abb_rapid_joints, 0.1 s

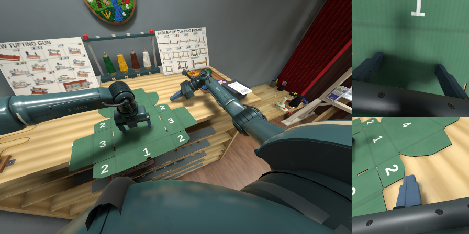R joints 49 32 -25 56 -86 81 -72, 611 -227 27, 23 81 -54, 96 -29 -3, 0. L joints 92 14 -101 91 -99 75 -109, 482 -3 17, 18 -2 -98, -13 -99 0, 100. Torso joints 346. Base. Camera 103 -32 426, 65 -28 -71, -39 -92 0
T_ROB_R: MoveAbsJ [49.2,31.7,-24.7,56.4,-85.5,81.1,-72.2], vmax, fine, tool0;
T_ROB_R: g_MoveTo 0.0;
T_ROB_L: MoveAbsJ [91.8,13.8,-101.3,90.6,-98.6,75.5,-108.6], vmax, fine, tool0;
T_ROB_L: g_MoveTo 99.9;
Set_torso [346.0];
Set_base [0.0,0.0,0.0];

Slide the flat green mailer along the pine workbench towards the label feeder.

T_ROB_R: MoveAbsJ [49.2,31.7,-24.7,56.7,-85.5,81.1,-72.0], vmax, fine, tool0;
T_ROB_L: MoveAbsJ [92.0,13.7,-101.5,91.3,-99.3,75.7,-104.8], vmax, fine, tool0;
T_ROB_L: g_MoveTo 100.0;
Set_base [0.1,0.1,0.0];
